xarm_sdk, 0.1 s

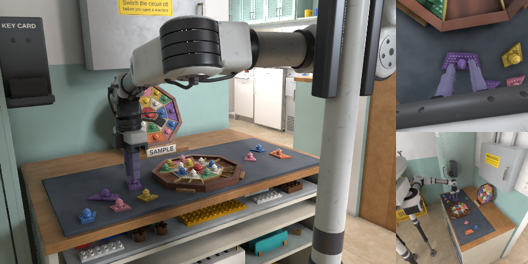R 556 432 44, 0 0 -100, -95 -31 0, 25. Base. Camera -309 513 365, 93 -29 -24, -30 -95 -3
arm.set_servo_cartesian([555.6, 432.3, 44.2, 179.9, 0.2, -72.0])
arm.set_gripper_position(196)
base.move(0.0, 0.0, 0.0)

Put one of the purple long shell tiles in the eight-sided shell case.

arm.set_servo_cartesian([555.5, 432.2, 31.7, 179.9, 0.2, -72.0])
